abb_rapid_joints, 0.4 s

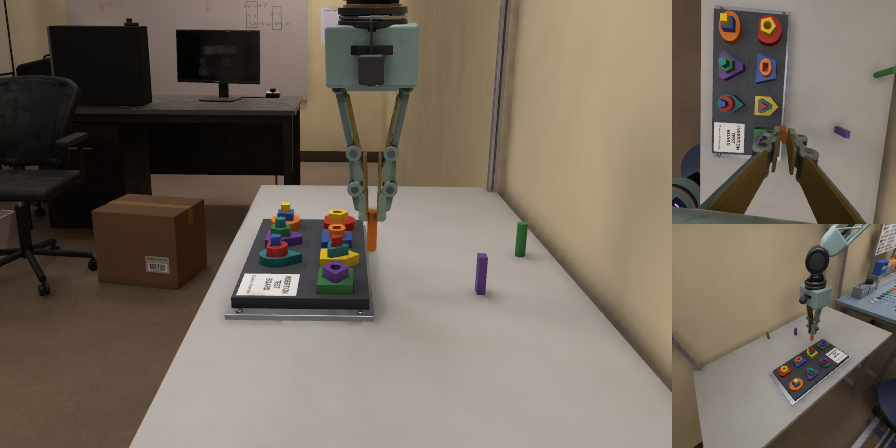R joints -12 30 101 0 47 -41, 773 157 133, 3 1 -100, 80 -60 2, 12. Torso joints 30. Base. Camera 246 -591 378, 51 81 -29, 85 -53 1
MoveAbsJ [-12.0,30.2,101.1,-0.1,46.9,-41.3], vmax, fine, tool0;
g_MoveTo 11.8;
Set_torso [30.0];
Set_base [0.0,0.0,0.0];

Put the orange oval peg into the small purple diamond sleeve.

MoveAbsJ [-12.4,26.5,107.4,-0.2,46.0,-44.5], vmax, fine, tool0;
g_MoveTo 0.3;
